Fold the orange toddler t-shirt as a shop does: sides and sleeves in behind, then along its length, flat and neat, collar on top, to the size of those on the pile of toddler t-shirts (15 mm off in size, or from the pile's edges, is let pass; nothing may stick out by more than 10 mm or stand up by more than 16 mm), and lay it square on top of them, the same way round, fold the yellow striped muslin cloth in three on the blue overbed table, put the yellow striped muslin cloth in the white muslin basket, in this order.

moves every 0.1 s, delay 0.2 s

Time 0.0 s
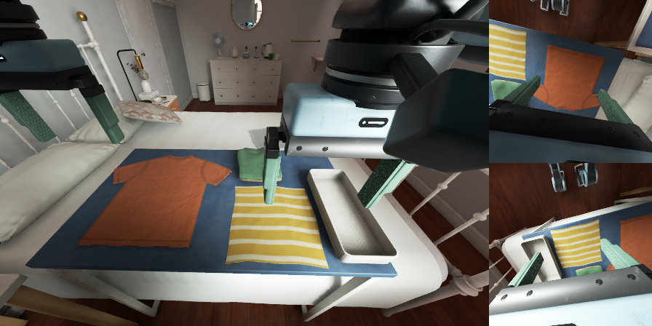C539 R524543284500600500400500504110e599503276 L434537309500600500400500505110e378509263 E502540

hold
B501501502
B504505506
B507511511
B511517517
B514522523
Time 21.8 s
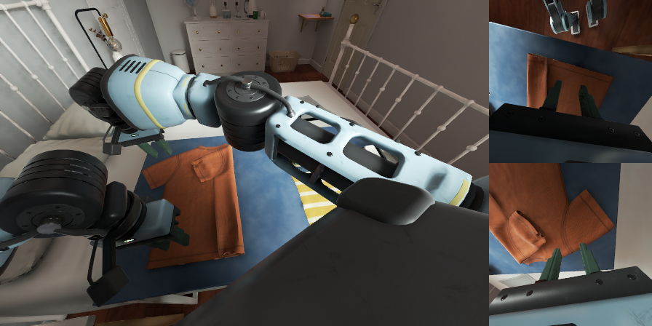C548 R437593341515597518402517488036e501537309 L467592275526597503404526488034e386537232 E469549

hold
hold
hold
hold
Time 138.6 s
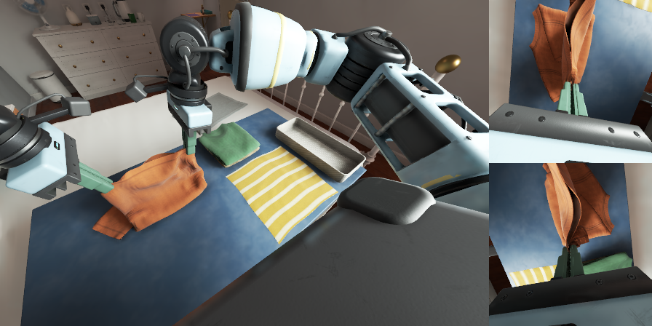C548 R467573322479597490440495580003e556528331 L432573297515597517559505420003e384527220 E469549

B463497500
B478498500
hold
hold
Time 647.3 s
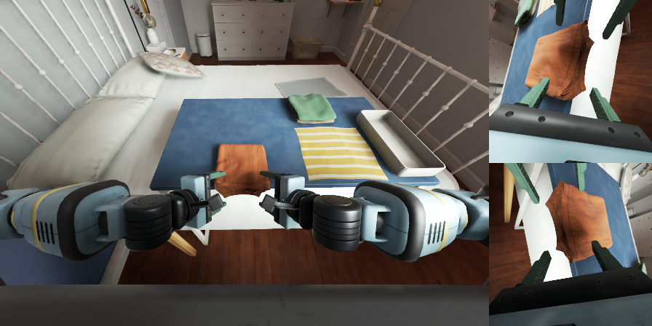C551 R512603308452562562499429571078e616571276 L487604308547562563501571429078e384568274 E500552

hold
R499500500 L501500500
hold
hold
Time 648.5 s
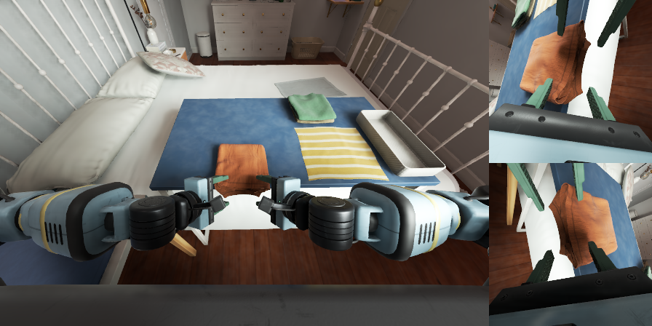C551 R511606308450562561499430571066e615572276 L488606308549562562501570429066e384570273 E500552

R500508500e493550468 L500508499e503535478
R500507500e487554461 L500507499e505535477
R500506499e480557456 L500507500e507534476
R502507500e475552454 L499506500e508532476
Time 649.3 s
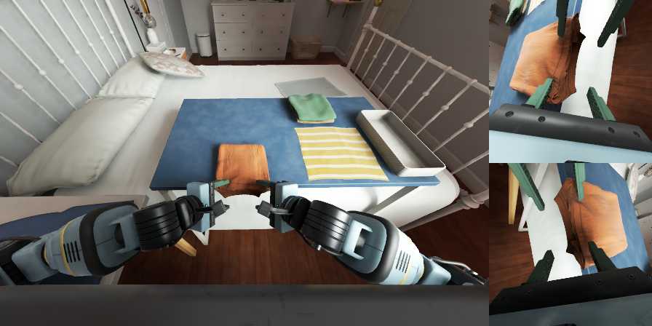C551 R511611308450562561500430571067e605607250 L489611308549562561501570429067e389596256 E500552

R500502501
hold
hold
hold
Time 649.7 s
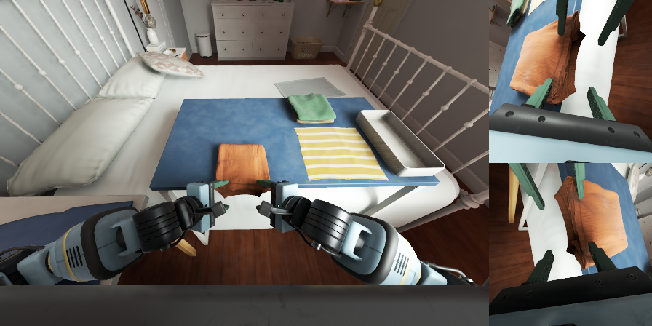C551 R511611309450562560499430571067e604607249 L488611309549561562501571430067e389597255 E500552

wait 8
R499502500499500500497 L500503499498500500497
R499501501 L500502500
R500500501 L500501500497500500497
R500499501498500500497 L500500501
R499499502 L500500501498500501497
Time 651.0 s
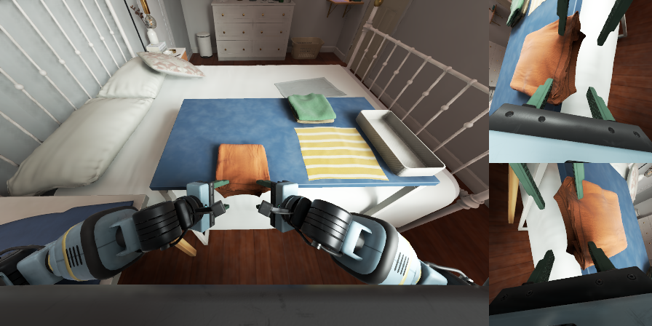C551 R511611309450562560499430571065e604607249 L488611309549562561501570429063e389597255 E500552

R499499502498501500497 L500500501498500501500
R500499501498501500500 L500500501497500500497
R500499501498500500497 L500500501
R500499502 L500500501498499500497
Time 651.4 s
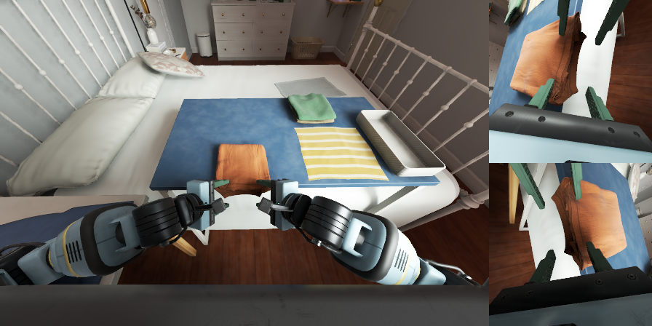C551 R511610309451564559500432573059e603607251 L488610309549563560500569427058e390596256 E500552

R500499502499500500497 L500500502
L500500502499500500497
R500500501499500500497 L500500502
R500499502 L500500502499500500497
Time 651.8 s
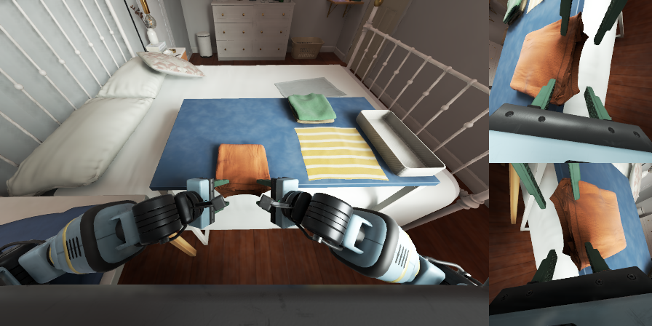C551 R511610310450564558500433574054e603606252 L488610310549564559501568426053e390596257 E500552

R500499502500500500497
R500499502 L500500502500500500497
R500499502500500500497 L500499502
L500499502499500500497
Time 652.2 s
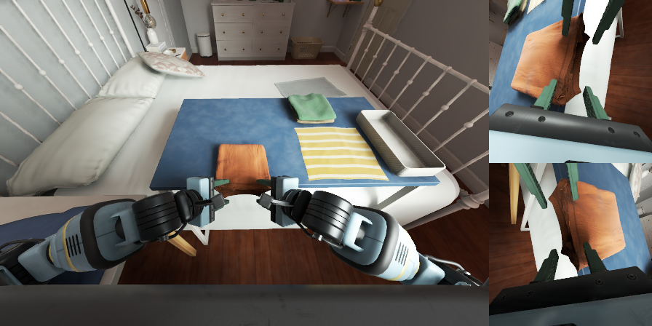C551 R511609310450564558499433574048e603606252 L488609310549564559501568426048e390595258 E500552

R500499502500500500497
L500500502500500500497
R500499502499500500497 L500499502
L500499502500500500497
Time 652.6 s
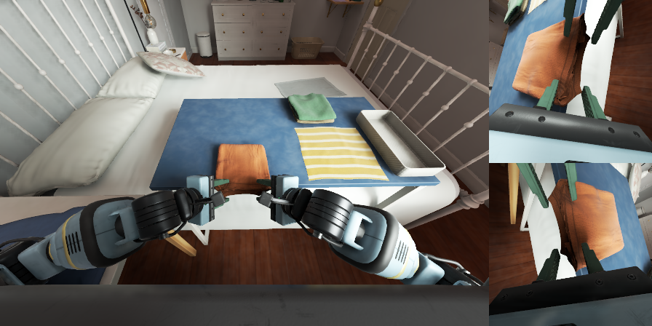C551 R511609311450564558499433574042e603606253 L488609311549564559501567426042e390595258 E500552

R499499502500500500497
L501499501500500500497
R500499501500500500497 L501499502
R500499501 L500499502499500500497
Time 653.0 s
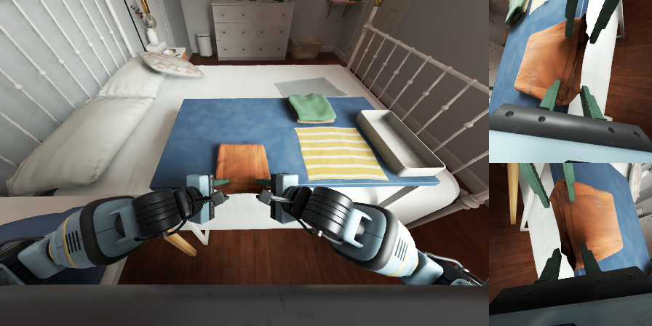C551 R511608312450565558499433574037e603606254 L488608312549564559501568426037e390595259 E500552

R500499502500500500497
R500499502 L500500501500500500497
R500499502500500500497 L500499502
R500499502 L500499502500500500497
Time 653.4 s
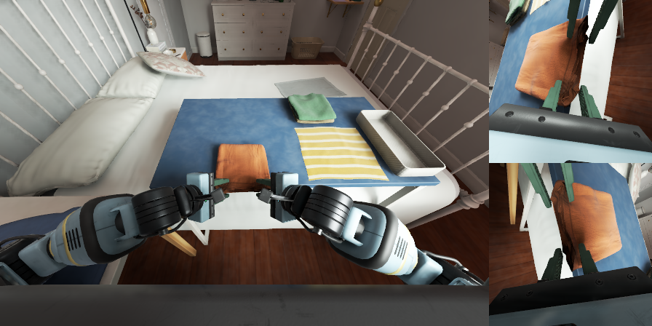C551 R511607312450564558499433574031e603605254 L488608312549564559501567426031e390594259 E500552

R500499501500500500497 L500499502
R500499501 L500499501500500500497
R500499502500500500497 L500499501
R500499502 L500499502500500501497
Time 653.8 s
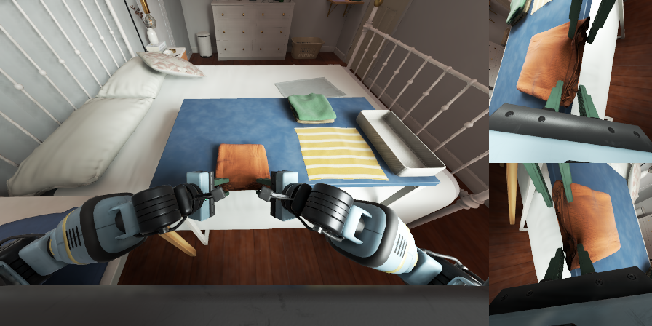C551 R511607313450564558499433574026e602605255 L488607313549564559501568426026e390594260 E500552

R500499501500500500497 L500499502
R500499501 L500499501500500500497
R500499501500500500497
L500500501500500500497
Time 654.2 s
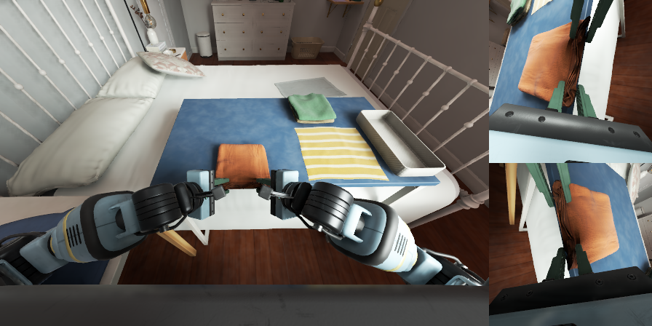C551 R511606313450564558499433574020e602605256 L488607313549564559500568426020e391594260 E500552

R500501500499500500497
L500501500499500500497
R500500500500500500497
L500501500500500500497
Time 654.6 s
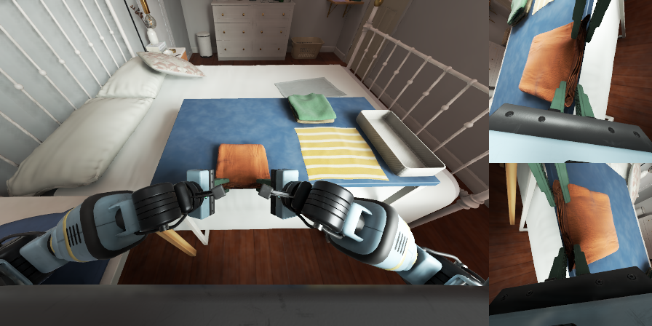C551 R511606314450565558499433574015e602605256 L488606313549564559500567426016e391594260 E500552

R500501500500500500497
L500501501500500500497
R500501500500500500497
L500501501500500500497
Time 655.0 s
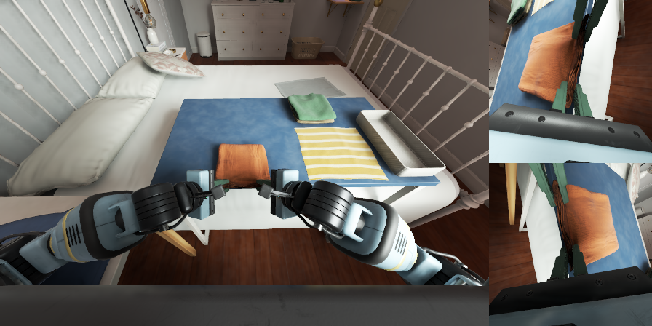C551 R511606314450564558500433574011e602605256 L488607313549564559500567426013e391594260 E500552

hold
L500501501500500500497
hold
Le496490507
Le492479514
L500500502500499500500e491475516
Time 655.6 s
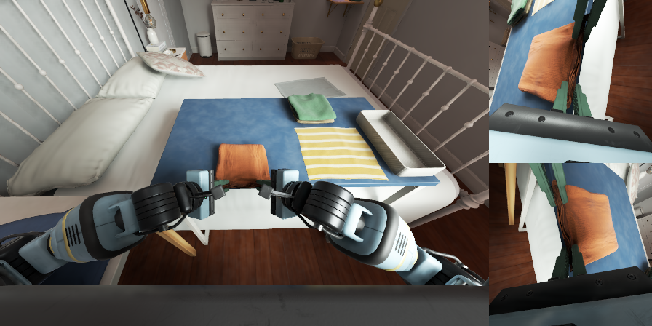C551 R511606314450564559500432574008e602605256 L489606313549564559500568426012e390592261 E500552

Le493475515
Le494475514
L500500502500500500497e494475514
Le496475514
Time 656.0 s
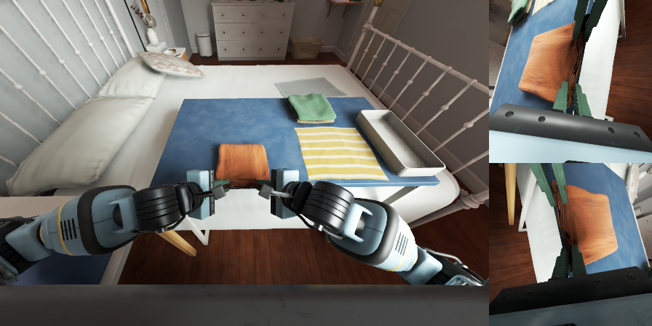C551 R511606314450564559500432574008e602605256 L489607313549564559501567426012e386582268 E500552

Le497475513
Le498475512
L500500503
hold
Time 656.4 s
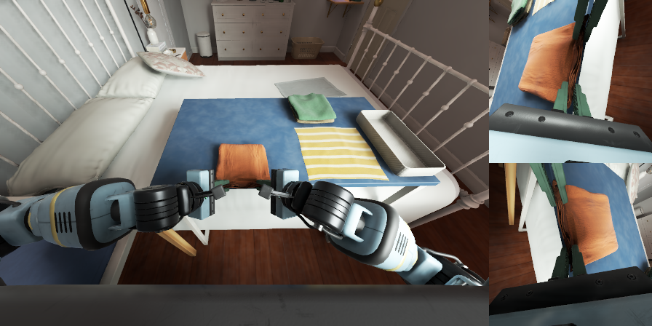C551 R511606314450564559500432574008e602605256 L489607313549564559500567426011e385571273 E500552

hold
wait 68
R500501500499500500497 L500499502501499500496
R500500500
R500499499 L500498502
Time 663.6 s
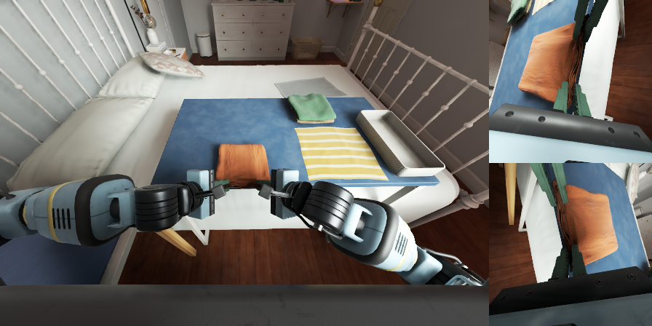C551 R511606314450564558500432574008e602605256 L489607313549565558500567426011e385570274 E500552

R500498499 L500496502
R500497500499500499497 L500495501500500500497e499493503
R500495500 L500494500
R499492500498500500504 L500492501498500500500
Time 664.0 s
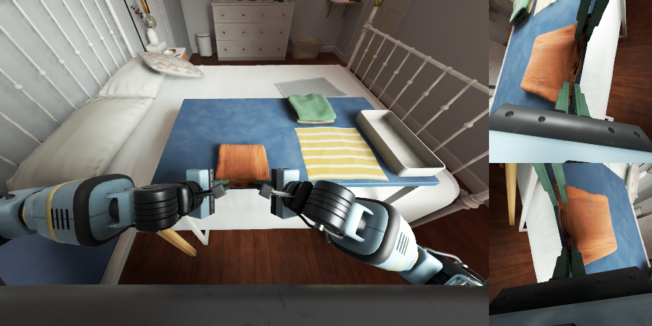C551 R511605313450564558500433574006e602604257 L488605313549564559501567426007e385569274 E500552

R499490501 L500490501497500500500
R500488503497500500500 L500489502497500500497
R501488503496500500500 L500489503497500500500
R500488504496500500500 L500488504496500500500
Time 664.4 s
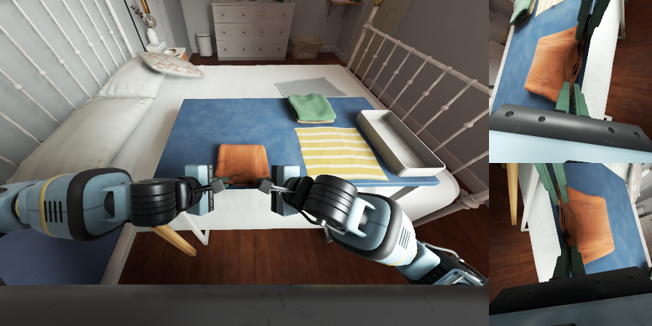C551 R511602314451566556499435576006e601603260 L488602314549566557501565424006e384566275 E500552

R500488504496500500500 L500487504495501500500
R500488505495500501500 L500487504495500500500
R500488504495500501500 L500488504496500500500
R500489504496500500500 L500489504496500500500
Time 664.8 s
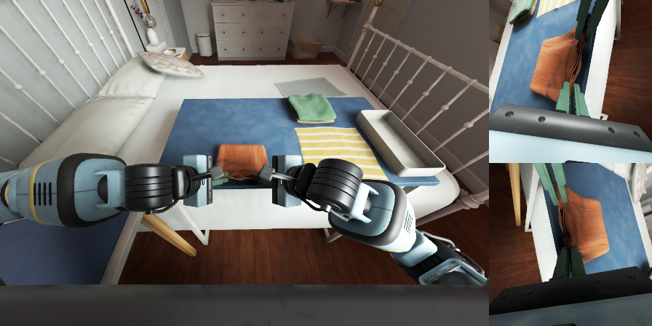C551 R511596315451570552499440580006e598600266 L488597315549570553500560420006e385561277 E500552

R500490504497500500500 L500490504496500500500
R500492504497500500500 L500492504497500500500
R500493503498500500500 L500493503498500500500
R500496501 L500496501e499494501
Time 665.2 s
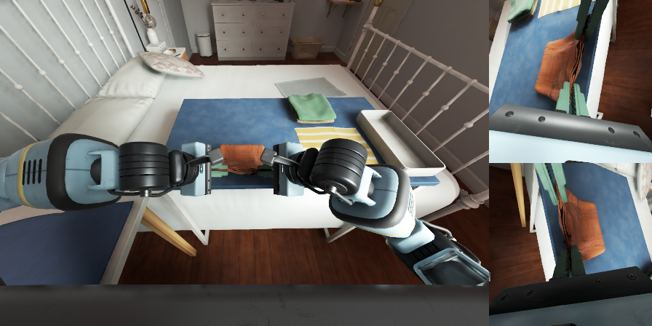C551 R511592317450572548500445583006e597597270 L488592317549573549500555417006e385557279 E500552

Le500496501
hold
hold
hold
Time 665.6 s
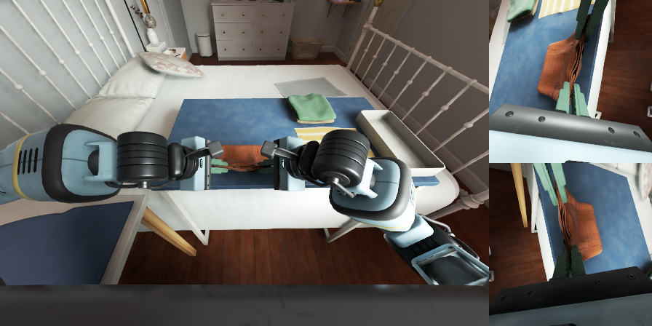C551 R511590318450573547499446584006e596597271 L488591318549573548500554416006e385556279 E500552

hold
R500500500
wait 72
Re504495502
Re514483507
R500499501e521474511
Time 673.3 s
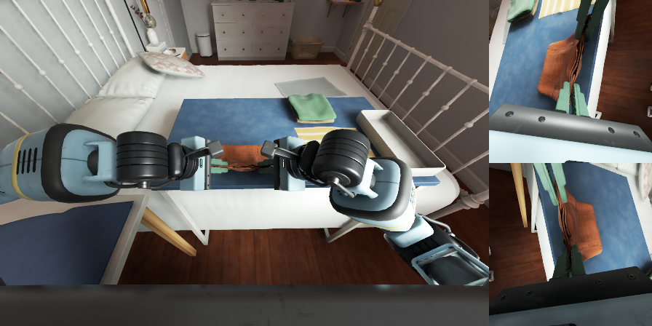C551 R511590318451573547499446584006e597596271 L488591318549573548501554416006e385556279 E500552

R500499501e522470512
Re521469510
Re518468509
R500499500e516468509
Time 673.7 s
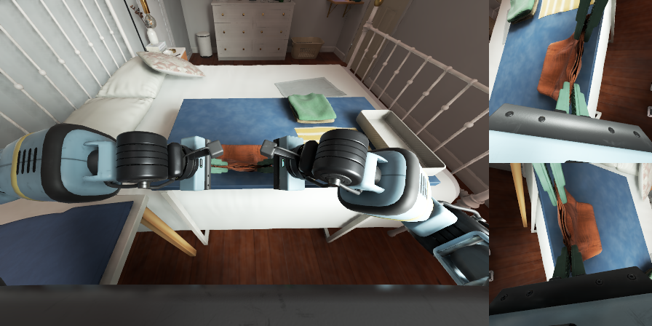C551 R511590318451573547500446584006e606584276 L488590318549573548501554416006e385556279 E500552

Re513468509
Re511467508
Re509467507
Re508468506
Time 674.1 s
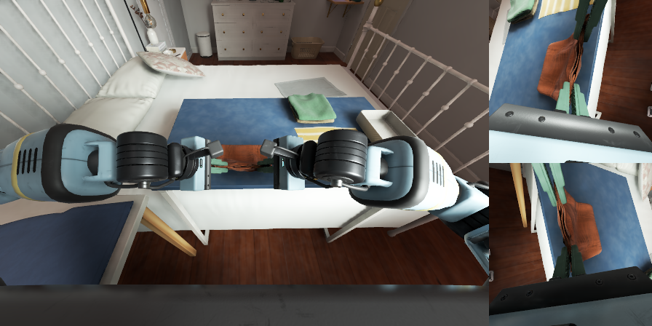C551 R511590318451573547499446584006e612570280 L488591318549573548501554416006e385556279 E500552

R499500500e506469506
Re504478504
R500499500
hold
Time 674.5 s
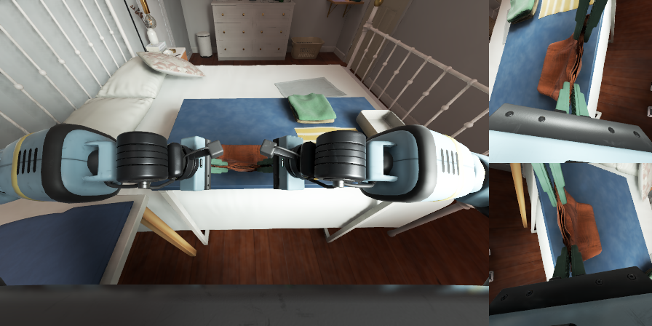C551 R511590318451573547499446584006e614557282 L488591318549573548501554416006e385556279 E500552

hold
hold
R500496502499500500500 L500496502498500500500
R500492504497500500500 L500491504497500499500
R500489505496500500500 L500488505496500499500
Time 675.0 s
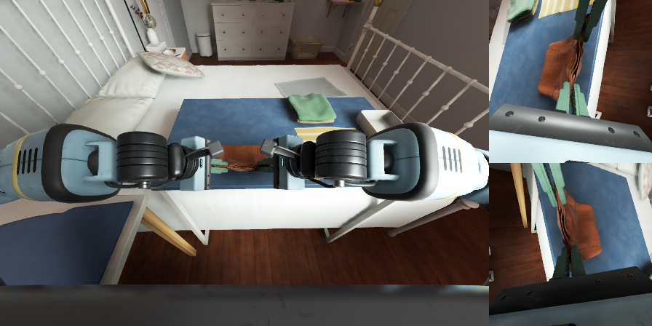C551 R511590318451574546499447585006e614557282 L488591318549573547500554416006e385555279 E500552

R499487505495500500500 L500488506495501500500
R499486506495500500500 L500486507494501500500
R500486508495499500500 L500486508494500500500
R500486509494500500500 L500485508494500500500
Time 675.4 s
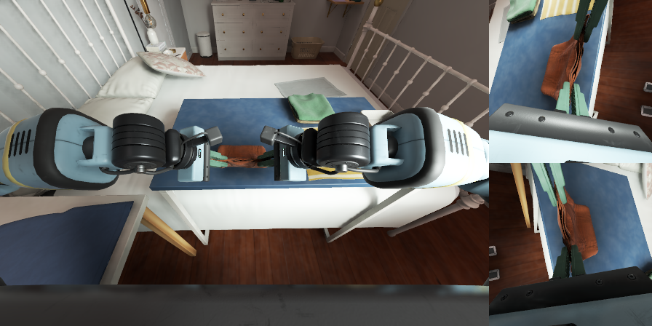C551 R511585320451576542500452588006e613553284 L488585320549576542500548412006e386551281 E500552

R500485510493500500500e496486505 L501485509493500500500
R500484511493500500500 L500484511493500500500
R500484512493500500500 L500484512493500500500
R500484513493500500500 L500484514493500500500
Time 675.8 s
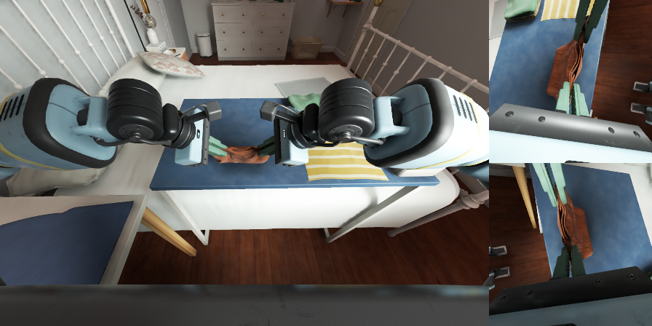C551 R511579325451580534499460592006e611547286 L488579324549580535501540408006e389547283 E500552

R500485515492500500500 L500485515492500500500e509488507
R500484516492500501500 L500484516492500500500
R500485517492500500500 L500484516492500500500
R500485517492500500500 L500484516492501499500
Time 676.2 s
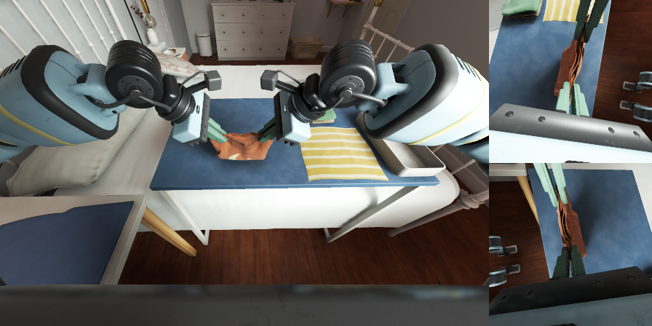C551 R511572331451583525499471596006e607544289 L488572331549583526501529404006e393542286 E500552

R500484517492500500500 L500484517492500499500
R500485517493500500500 L500484518492500500500
R499485517493500500500 L501485518493500500500
R500485516493500500500 L500485516494500500500
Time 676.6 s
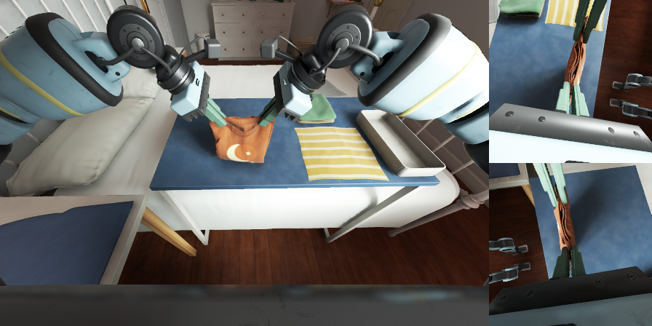C551 R511565338451586515499483599006e600540293 L488565338550585515501517401006e399539290 E500552

R500485515494500500500 L500485515494500500500
R500484512495500500500 L500484512494500500500
R500484509496500500500 L501483510495500500500
R500483507497500500500 L500482508497500500500
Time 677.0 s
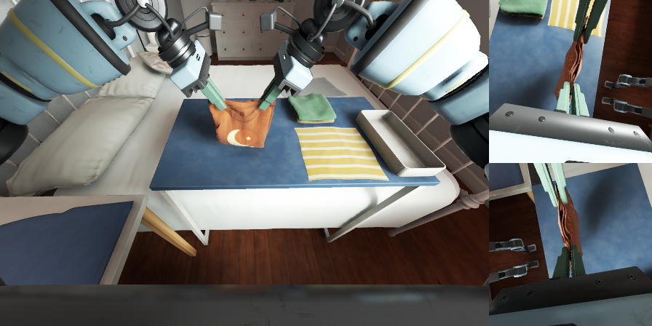C551 R511558345451587506499492600006e593536296 L488559345550587506500507400006e407535293 E500552

R500482506497500500500 L500482506498500500500
R500483505498500500500 L500482505498500500500
R500484504498500500500 L500484504498500500500
R500485503 L500485503498500500500
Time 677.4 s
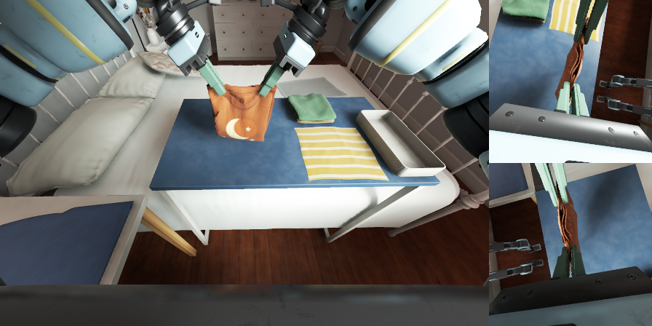C551 R511551348451587502499497600006e588531297 L488551349549587502500503400006e412530295 E500552

R500486502499500500500 L500487502
R500492501 L500492501
R500498500499500500500 L500497500
R500500500
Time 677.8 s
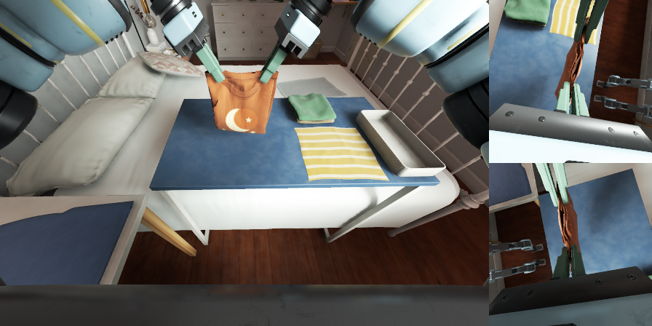C551 R511545350451587500499499600006e585528297 L488545350549587500500500400006e415527295 E500552

hold
hold
L500500500499500500500
hold
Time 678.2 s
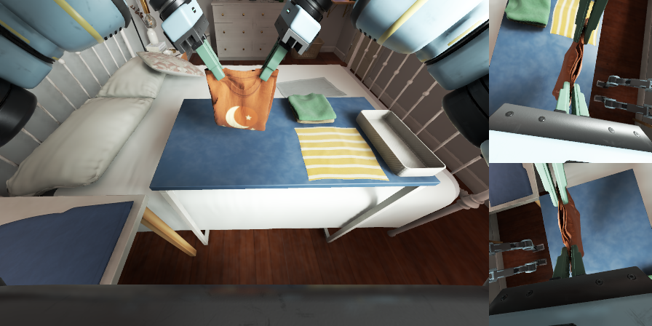C551 R511545350451587500499500600006e585528297 L488545350549587500500500400006e415527295 E500552

hold
hold
hold
hold
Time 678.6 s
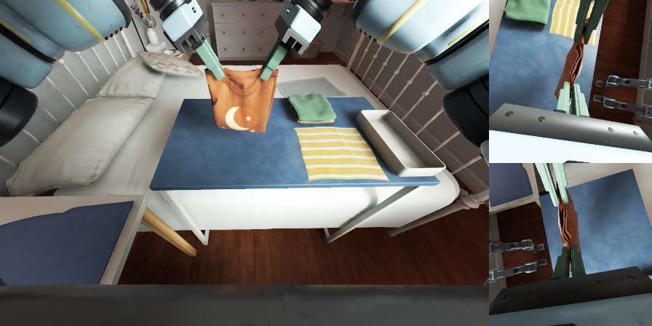C551 R511545350451587500499500600006e585528297 L488545350549587500500500400006e415527295 E500552

hold
hold
hold
hold
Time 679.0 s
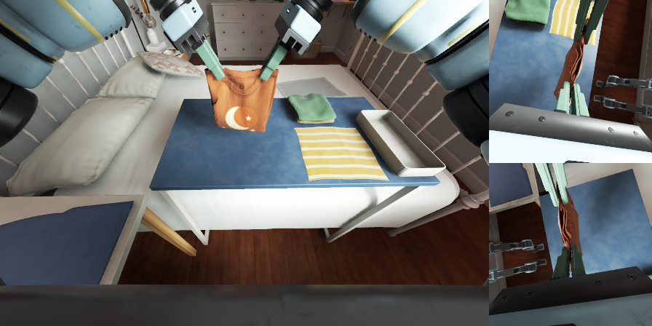C551 R511545350451587500499500600006e585528297 L488545350549587500500500400006e415527295 E500552

hold
hold
hold
hold
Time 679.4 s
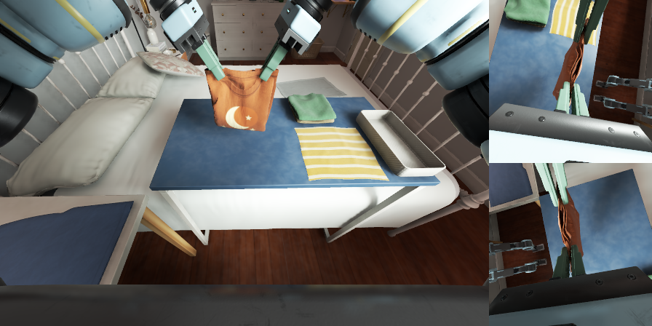C551 R511545350451587500499500600006e585528297 L488545350549587500500500400006e415527295 E500552

hold
hold
hold
hold
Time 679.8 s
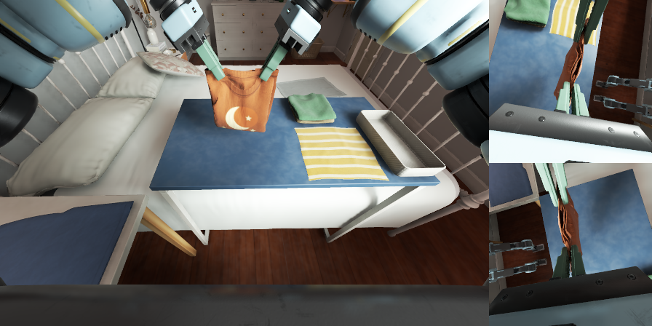C551 R511545350451587500499500600006e585528297 L488545350549587500500500400006e415527295 E500552

hold
hold
hold
hold
